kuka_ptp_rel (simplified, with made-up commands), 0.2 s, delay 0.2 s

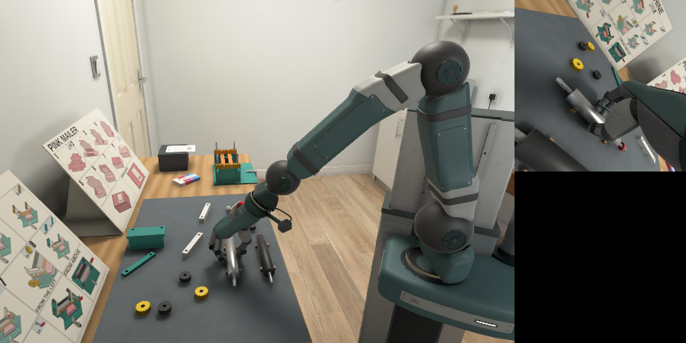R joints 68 8 128 6 -15, 238 -436 27, -14 -9 -99, 55 -83 0, 19, tips 15 30 124, 24 64 125, 6 64 125. Torso joints 470. Base. Camera 806 -103 527, -83 -39 -39, -43 90 1

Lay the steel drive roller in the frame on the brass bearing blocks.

PTP_REL {A1 -0.01, A2 -2.85, A3 -1.81, A4 4.68, A5 0.01}
GRIP(4.4)
